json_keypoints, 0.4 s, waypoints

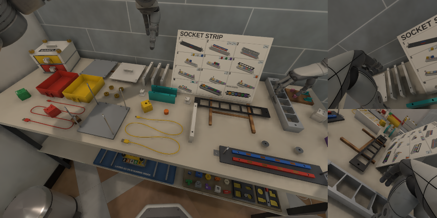R 601 -602 925, 0 0 -100, 26 97 0, 74, tips 11 6 134, 26 96 136, 7 96 135, -11 43 71. L 695 16 1138, 0 0 -100, -100 0 0, 104, tips 9 10 133, 25 -112 135, 7 -113 135, -11 -113 131. Base. Camera 134 -5 1363, 66 -2 -75, -3 -100 0
{"right": {"points": [601.0, -602.5, 1045.3, 589.0, -647.9, 925.3, 613.3, -556.6, 925.4], "thumb": [11.3, 5.6, 133.5], "index": [25.6, 96.2, 135.5], "middle": [6.9, 96.2, 135.5], "ring": [-10.8, 43.3, 71.1]}, "left": {"points": [695.2, 15.4, 1258.4, 633.2, 15.7, 1138.5, 756.9, 15.7, 1138.3], "thumb": [8.8, 9.9, 133.1], "index": [24.9, -112.5, 134.8], "middle": [6.5, -112.5, 135.3], "ring": [-11.4, -113.2, 131.3]}, "base": [0.0, 0.0, 0.000]}

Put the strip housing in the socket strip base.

{"right": {"points": [601.3, -602.7, 998.8, 589.2, -647.9, 878.7, 613.5, -556.9, 878.9], "thumb": [11.4, 6.1, 133.5], "index": [25.6, 96.3, 135.5], "middle": [6.9, 96.4, 135.5], "ring": [-10.8, 43.3, 71.2]}, "left": {"points": [695.5, 15.5, 1258.2, 633.6, 15.7, 1138.2, 757.3, 15.7, 1138.1]}}
